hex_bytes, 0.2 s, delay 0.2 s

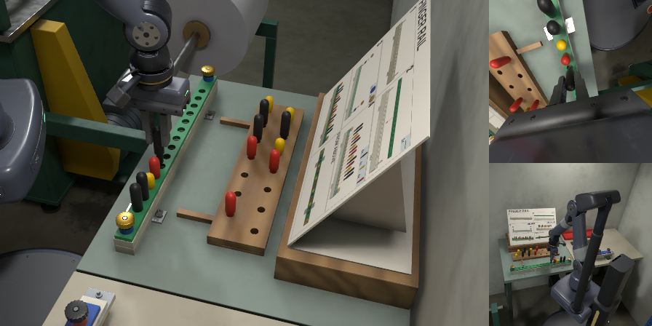R -127 634 758, 0 100 0, -97 1 24, 18. Base. Camera 745, 3 67 74, 100 -4 0

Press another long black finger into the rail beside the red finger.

8037FD822800800800EC6800800800
